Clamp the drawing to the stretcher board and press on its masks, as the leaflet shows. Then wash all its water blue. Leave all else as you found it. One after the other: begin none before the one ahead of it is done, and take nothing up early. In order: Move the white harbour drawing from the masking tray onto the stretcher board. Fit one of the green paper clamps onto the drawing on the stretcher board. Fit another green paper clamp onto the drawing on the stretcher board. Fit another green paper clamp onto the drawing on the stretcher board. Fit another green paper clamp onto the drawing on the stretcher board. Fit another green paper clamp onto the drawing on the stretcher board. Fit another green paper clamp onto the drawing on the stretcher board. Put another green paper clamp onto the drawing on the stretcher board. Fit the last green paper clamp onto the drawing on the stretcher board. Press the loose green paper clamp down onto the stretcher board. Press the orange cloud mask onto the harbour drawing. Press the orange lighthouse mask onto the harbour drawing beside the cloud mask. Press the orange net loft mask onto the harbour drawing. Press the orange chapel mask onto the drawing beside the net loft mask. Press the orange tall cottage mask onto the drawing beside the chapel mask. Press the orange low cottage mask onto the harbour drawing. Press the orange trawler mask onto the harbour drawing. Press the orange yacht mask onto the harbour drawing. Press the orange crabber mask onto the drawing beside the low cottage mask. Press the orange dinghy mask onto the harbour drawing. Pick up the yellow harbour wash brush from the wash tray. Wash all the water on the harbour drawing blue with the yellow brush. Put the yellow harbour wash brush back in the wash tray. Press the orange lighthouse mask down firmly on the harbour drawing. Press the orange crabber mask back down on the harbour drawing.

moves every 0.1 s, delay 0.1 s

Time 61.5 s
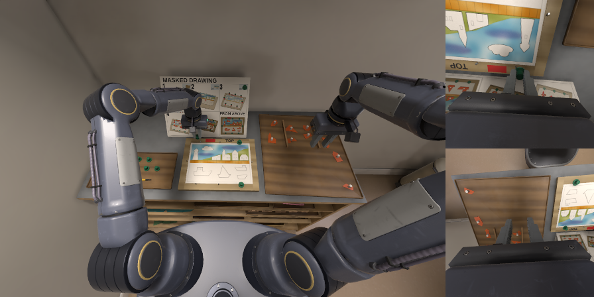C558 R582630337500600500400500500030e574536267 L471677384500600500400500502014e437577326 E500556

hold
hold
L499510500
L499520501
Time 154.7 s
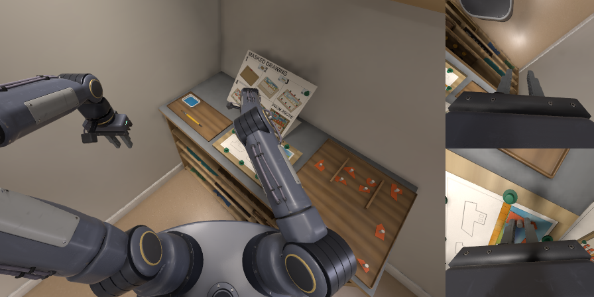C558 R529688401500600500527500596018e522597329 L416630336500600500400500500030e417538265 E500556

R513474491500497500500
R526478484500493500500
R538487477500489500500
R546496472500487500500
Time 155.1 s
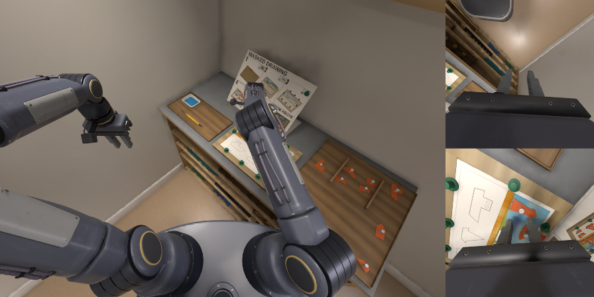C558 R536679396500600500520500598028e524585326 L416630336500600500400500500030e417538265 E500556

R550501469500487500500
R551501468500486500500e521479495
R549500470500486500500
R551501469500486499500
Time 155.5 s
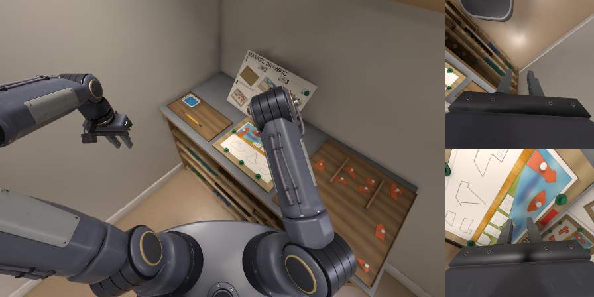C558 R557679384500600500500500600028e533574324 L416629336500600500400500500030e417539265 E500556

R550501469500486500500
R549501469499486500500
R550500469499486500500
R549500470500486500500
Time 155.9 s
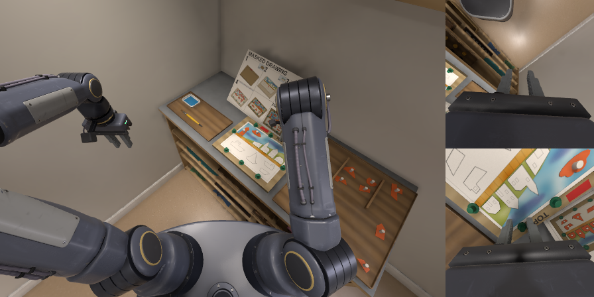C558 R575679372500600500482500598028e544569322 L416629337500600500400500500030e417538265 E500556

R549501469500486500500
R550501469500486500500
R550501469500486499500
R550501469500487499500
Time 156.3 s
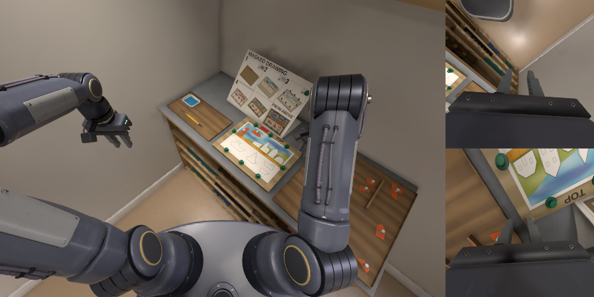C558 R599680358500600500459500591028e565564317 L416629337500600500400500500030e417538265 E500556

R548501469500487500500e534500491
R548500470500486500500
R548500470500486500500
R549501470500487500500
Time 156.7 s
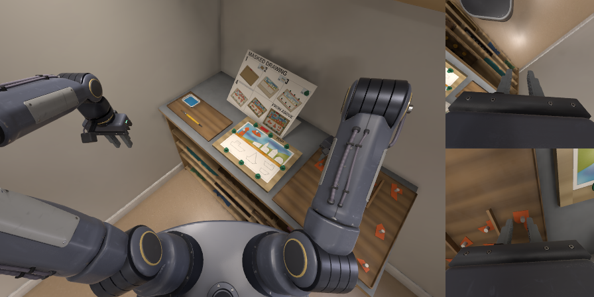C558 R620680345500600500442500581028e580564312 L416629337500600500400500500030e417538265 E500556

R549501469500486500500
R549501469500486500500
R548500470500486500500
R547500471500487499500
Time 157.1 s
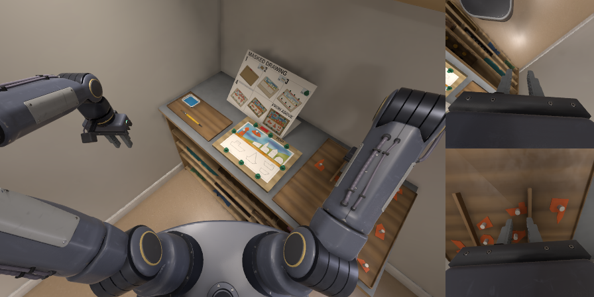C558 R641681332500600500426500567028e595567305 L416629337500600500400500500030e417538265 E500556

R540501474500489499500
R533501479500491500500
R518500488500495500500
hold
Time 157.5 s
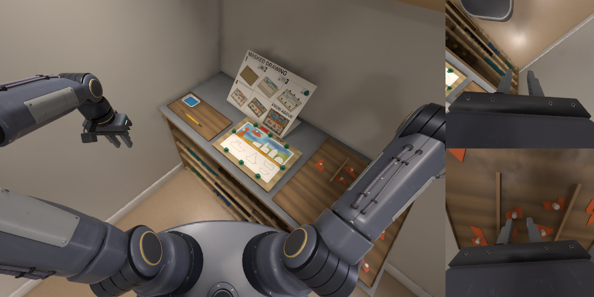C558 R656682323500600500417500556028e602570301 L416629337500600500400500500030e416538265 E500556

hold
hold
R500499499500500500500
hold
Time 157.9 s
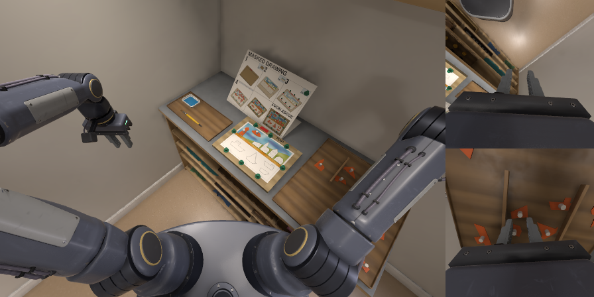C558 R657682322500600500417500555028e603570300 L416629337500600500400500500030e416539265 E500556

R499503499
R498511498
R499517497
R499518497
